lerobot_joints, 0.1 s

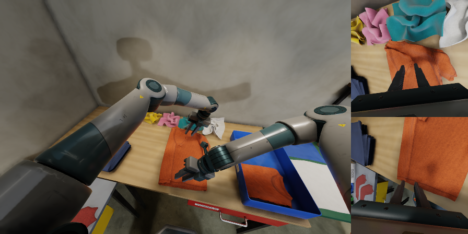R joints 88 27 -120 133 -131 40 118, 382 28 74, -1 53 -85, 5 -84 -53, 33. L joints 92 -5 -120 60 -82 83 -114, 679 7 75, 0 35 -94, 3 -94 -35, 33. Torso joints 741. Base. Camera 140 12 675, 75 13 -65, 16 -99 0
{"right_j1.pos": 88.1, "right_j2.pos": 26.8, "right_j3.pos": -120.3, "right_j4.pos": 133.1, "right_j5.pos": -130.5, "right_j6.pos": 39.9, "right_j7.pos": 118.2, "right_grip.pos": 25, "left_j1.pos": 91.9, "left_j2.pos": -5.1, "left_j3.pos": -120.4, "left_j4.pos": 60.2, "left_j5.pos": -82.1, "left_j6.pos": 82.6, "left_j7.pos": -114.5, "left_grip.pos": 25, "t1.pos": 741.3, "forward.pos": 0.0, "left.pos": 0.0, "turn_left.pos": 0.0}

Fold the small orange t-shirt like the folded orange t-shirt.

{"right_j1.pos": 100.5, "right_j2.pos": 26.0, "right_j3.pos": -126.6, "right_j4.pos": 134.7, "right_j5.pos": -116.9, "right_j6.pos": 38.1, "right_j7.pos": 106.8, "right_grip.pos": 25, "left_j1.pos": 94.6, "left_j2.pos": -0.2, "left_j3.pos": -117.8, "left_j4.pos": 66.4, "left_j5.pos": -80.4, "left_j6.pos": 80.7, "left_j7.pos": -109.6, "left_grip.pos": 25, "t1.pos": 741.1, "forward.pos": 0.0, "left.pos": 0.1, "turn_left.pos": 0.0}
